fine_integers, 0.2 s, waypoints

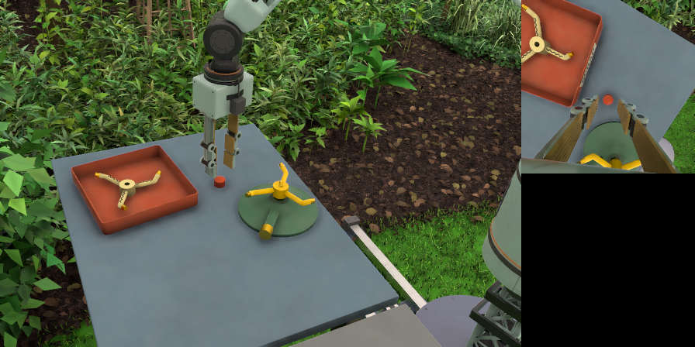R 643 582 70, 1 0 -100, 8 -100 0, 49. Base. Camera -197 1253 833, 58 -56 -59, -66 -75 7
64261,58182,7034,-31358,-1214,-91,4923,0,0,0

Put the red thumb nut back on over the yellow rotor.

64261,58182,4634,-31360,-1211,-89,4909,-13,4,-2
